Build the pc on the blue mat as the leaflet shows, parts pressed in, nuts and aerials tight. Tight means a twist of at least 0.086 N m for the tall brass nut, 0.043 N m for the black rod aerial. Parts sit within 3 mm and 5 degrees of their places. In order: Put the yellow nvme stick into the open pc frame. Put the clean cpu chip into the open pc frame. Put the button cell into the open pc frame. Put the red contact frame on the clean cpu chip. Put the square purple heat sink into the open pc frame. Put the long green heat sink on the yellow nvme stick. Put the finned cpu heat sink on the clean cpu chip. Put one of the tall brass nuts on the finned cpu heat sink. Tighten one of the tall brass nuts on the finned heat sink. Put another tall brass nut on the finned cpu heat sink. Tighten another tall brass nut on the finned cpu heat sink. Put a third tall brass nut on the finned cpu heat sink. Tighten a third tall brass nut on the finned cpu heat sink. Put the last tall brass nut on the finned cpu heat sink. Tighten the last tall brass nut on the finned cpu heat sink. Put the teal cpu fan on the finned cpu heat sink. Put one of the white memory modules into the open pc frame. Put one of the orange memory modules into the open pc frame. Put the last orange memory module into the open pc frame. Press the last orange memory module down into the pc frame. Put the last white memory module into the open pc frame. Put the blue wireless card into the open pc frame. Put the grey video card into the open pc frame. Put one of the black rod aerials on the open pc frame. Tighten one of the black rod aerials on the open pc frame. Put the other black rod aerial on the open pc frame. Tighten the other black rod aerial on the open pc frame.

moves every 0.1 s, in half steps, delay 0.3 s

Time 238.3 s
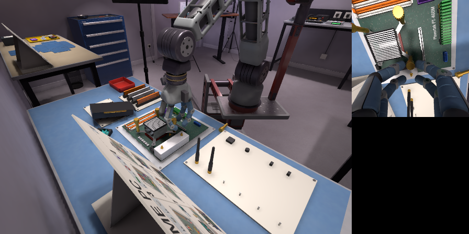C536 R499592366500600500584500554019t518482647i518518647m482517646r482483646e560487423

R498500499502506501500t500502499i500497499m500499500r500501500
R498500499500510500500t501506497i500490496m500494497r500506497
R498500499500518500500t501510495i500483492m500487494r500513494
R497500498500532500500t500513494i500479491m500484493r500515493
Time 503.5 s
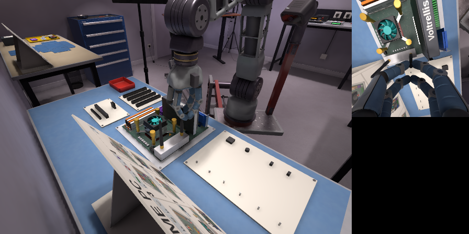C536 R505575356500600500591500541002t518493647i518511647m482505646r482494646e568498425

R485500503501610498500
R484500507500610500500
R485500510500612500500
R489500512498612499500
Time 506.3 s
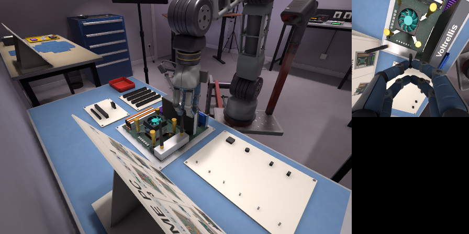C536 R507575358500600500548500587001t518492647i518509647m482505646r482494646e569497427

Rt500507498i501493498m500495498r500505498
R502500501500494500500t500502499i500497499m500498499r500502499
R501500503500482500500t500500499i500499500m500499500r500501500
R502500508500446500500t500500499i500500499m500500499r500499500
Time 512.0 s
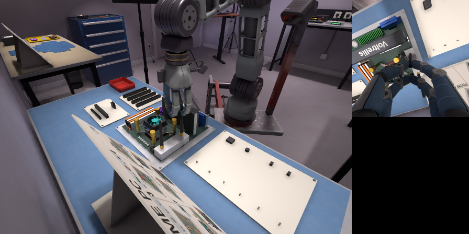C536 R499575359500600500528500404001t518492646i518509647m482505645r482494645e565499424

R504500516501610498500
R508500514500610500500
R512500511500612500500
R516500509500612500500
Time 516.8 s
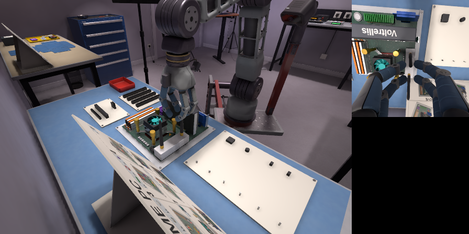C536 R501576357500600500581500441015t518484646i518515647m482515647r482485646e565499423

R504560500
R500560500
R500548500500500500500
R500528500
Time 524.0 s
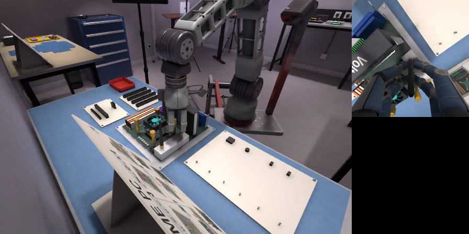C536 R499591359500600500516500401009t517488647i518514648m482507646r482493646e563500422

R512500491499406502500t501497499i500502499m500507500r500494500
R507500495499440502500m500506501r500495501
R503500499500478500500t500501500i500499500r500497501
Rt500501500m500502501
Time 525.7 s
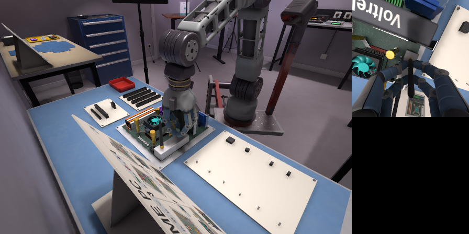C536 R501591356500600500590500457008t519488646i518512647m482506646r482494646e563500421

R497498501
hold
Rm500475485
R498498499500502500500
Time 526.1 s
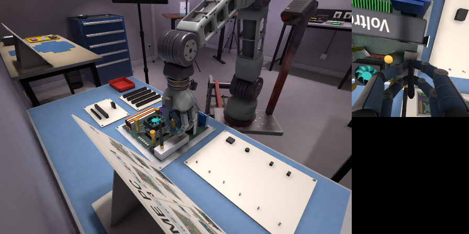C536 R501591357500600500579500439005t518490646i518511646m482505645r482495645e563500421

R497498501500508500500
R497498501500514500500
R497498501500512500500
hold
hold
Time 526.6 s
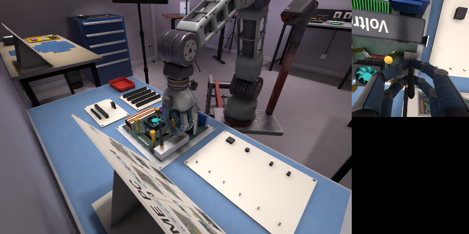C536 R500591357500600500578500437005t518490646i518512646m482505645r482495645e563500421

R497498501500510500500
R496498502500520500500
hold
hold
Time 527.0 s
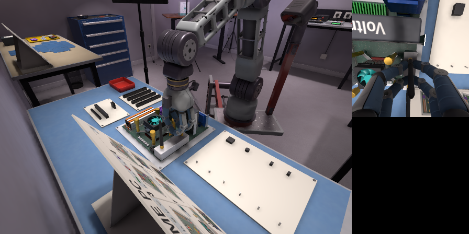C536 R500591357500600500574500433005t518490646i518512646m482505645r482495645e562500421

hold
R498498499500502500500t501510496i500484493m500487493r500513493
R498496499t501500500i500499500m500499500r500501500
R498486499t500499500i500501500m500501500r500499500
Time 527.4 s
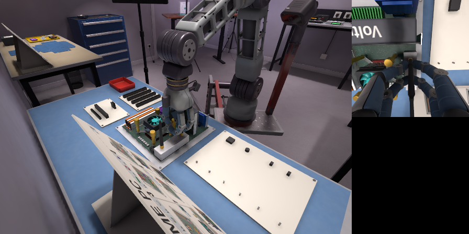C536 R500591357500600500568500427005t518490646i518512647m482505645r482495645e562500421

R500472500
R500456500t500500499i500500499m500500499r500500499
R500444500t500499499i500500499m500500499r500500499
R500438500t500495500i500504500m500505500r500495500
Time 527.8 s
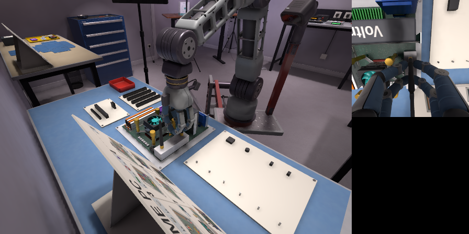C536 R500590357500600500567500426010t518488646i518514647m482507646r482493646e562500421

R500436500t500494501i500505500m500509501r500491501
R500446500i500504500m500509501r500491501
R500458500m500506501
R500478500
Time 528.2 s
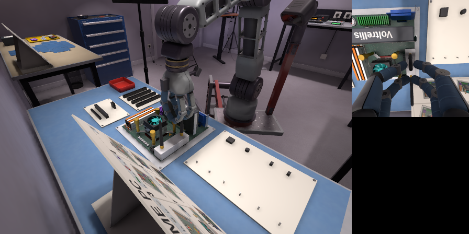C536 R500577357500600500567500426014t518485646i518515647m482510645r482491645e564499423

Rr500498500
Rm500501500
hold
R498494499t501498500i500502500m500503500r500498500
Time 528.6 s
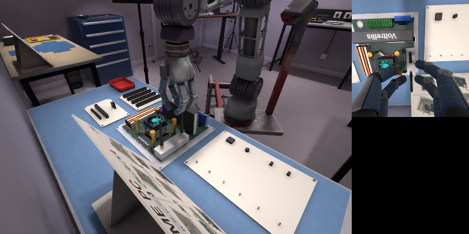C536 R500570357500600500567500426020t518482646i518518647m482517646r482483646e565499424

R498470499t501494500i500505500m500506500r500494500
R502444501t500491500i500508500m500509500r500491500
R514424512500498500500t500490500i500510500m500511500r500489500
R526418524t500490500i500511500m500511500r500489500
R537422532t500489500i500512500m500511500r500489500
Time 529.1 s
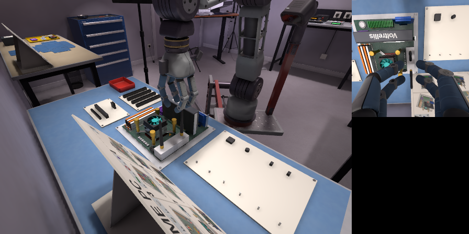C536 R500566357500600500567500426026t519478647i518521647m482521646r482479646e565499424

R543434538t500489500i500512500m500512500r500489500
R537448535t500490500i500511500m500511500r500489500
R528462528m500507500
R515480513
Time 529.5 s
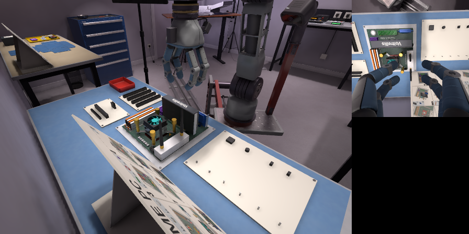C536 R506549363500600500568500426053t519465647i518534647m482534646r482466646e570497429

hold
hold
hold
hold
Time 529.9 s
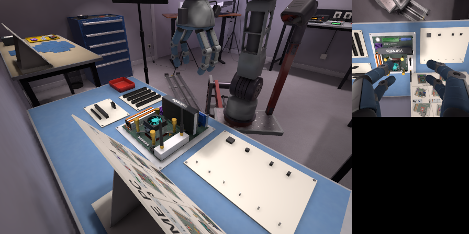C536 R511542367500600500568500426069t519457647i518543647m482542646r482457646e575495434

hold
hold
hold
hold
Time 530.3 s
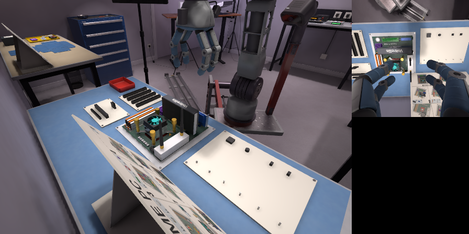C536 R511542367500600500568500426069t519457647i518543647m482542646r482457646e575495434

hold
hold
hold
hold
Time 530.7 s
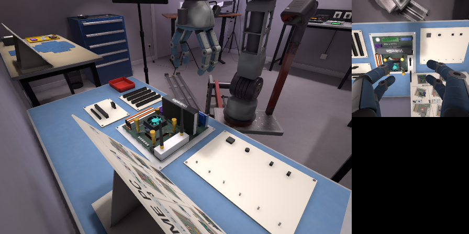C536 R511542367500600500568500426069t519457647i518543647m482542646r482457646e575495434

done
